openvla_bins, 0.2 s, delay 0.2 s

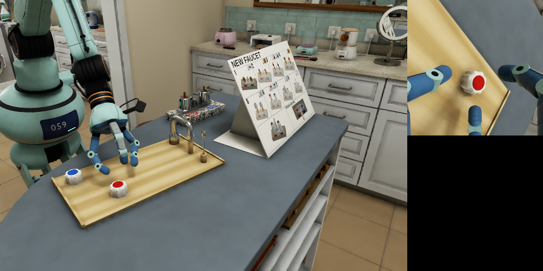R -197 65 719, 35 91 -21, -56 2 -83, 62, tips 0 -39 146, 34 19 147, -34 19 146. Camera 1292, 0 -89 -45

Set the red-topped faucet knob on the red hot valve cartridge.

128 128 128 128 128 128 110 128 128 128 128 128 128 128 128 128
